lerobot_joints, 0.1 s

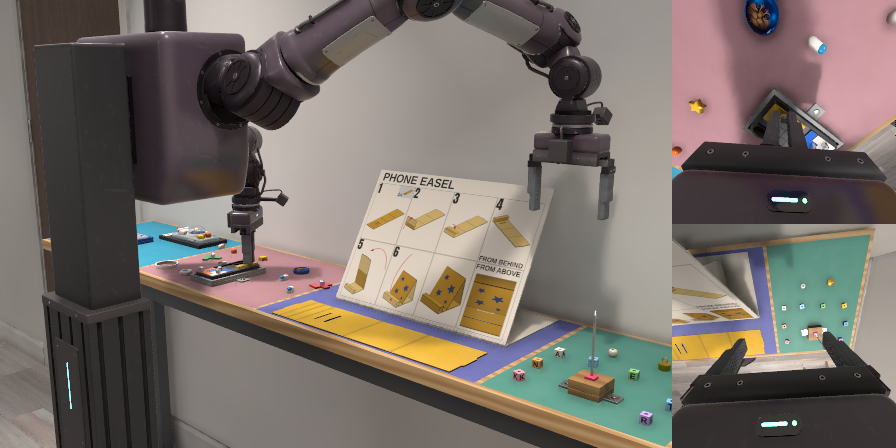R joints -25 125 4 82 -68 35 98, 446 -548 1059, 0 0 -100, 0 -100 0, 110. L joints 96 54 -124 109 -61 -6 -93, 413 254 841, 0 -1 -100, -83 -56 1, 10. Torso joints 754. Base. Camera -667 -1124 1285, 69 69 -20, 71 -71 -1
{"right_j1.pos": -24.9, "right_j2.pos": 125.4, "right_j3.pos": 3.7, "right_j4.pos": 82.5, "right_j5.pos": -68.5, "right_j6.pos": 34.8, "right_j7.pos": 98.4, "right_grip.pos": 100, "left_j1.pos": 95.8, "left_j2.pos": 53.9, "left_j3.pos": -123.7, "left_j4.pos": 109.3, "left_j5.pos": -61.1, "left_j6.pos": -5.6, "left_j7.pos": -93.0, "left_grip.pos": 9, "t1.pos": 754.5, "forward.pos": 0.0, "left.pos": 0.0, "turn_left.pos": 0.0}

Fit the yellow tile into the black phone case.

{"right_j1.pos": -24.8, "right_j2.pos": 125.4, "right_j3.pos": 3.7, "right_j4.pos": 82.5, "right_j5.pos": -68.5, "right_j6.pos": 34.8, "right_j7.pos": 98.4, "right_grip.pos": 100, "left_j1.pos": 95.3, "left_j2.pos": 53.7, "left_j3.pos": -123.8, "left_j4.pos": 108.9, "left_j5.pos": -60.6, "left_j6.pos": -5.8, "left_j7.pos": -93.1, "left_grip.pos": 0, "t1.pos": 754.5, "forward.pos": 0.0, "left.pos": 0.2, "turn_left.pos": 0.0}
